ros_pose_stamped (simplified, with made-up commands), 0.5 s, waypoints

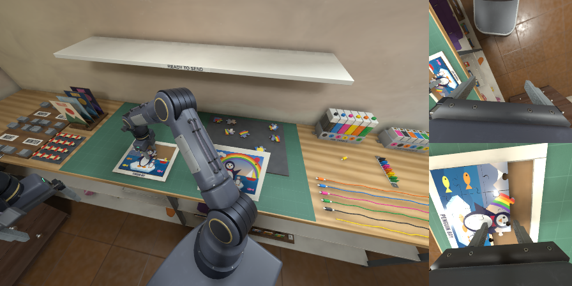R 586 -268 25, 0 0 -100, 43 -90 0, 56. L 437 88 240, 0 0 -100, 0 100 0, 110. Base. Head -53 49. Camera 20 -63 674, 39 -53 -75, -80 -60 0
right_pose: {position: {x: 0.5856, y: -0.2683, z: 0.0249}, orientation: {x: -0.976, y: -0.220, z: 0.001, w: 0.002}}
right_gripper: {position: 0.0557}
left_pose: {position: {x: 0.4369, y: 0.0883, z: 0.2397}, orientation: {x: 0.000, y: -1.000, z: 0.000, w: 0.001}}
left_gripper: {position: 0.1100}
base: {forward: 0.0000, left: 0.0000, turn_left: 0.000}
head: {pan: -0.927, tilt: 0.851}

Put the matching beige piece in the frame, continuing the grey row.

right_pose: {position: {x: 0.5837, y: -0.2752, z: 0.0402}, orientation: {x: -0.970, y: -0.244, z: 0.000, w: -0.001}}
right_gripper: {position: 0.0556}
left_pose: {position: {x: 0.4368, y: 0.0883, z: 0.2397}, orientation: {x: 0.000, y: -1.000, z: 0.000, w: 0.000}}
base: {forward: 0.0000, left: 0.0001, turn_left: 0.001}
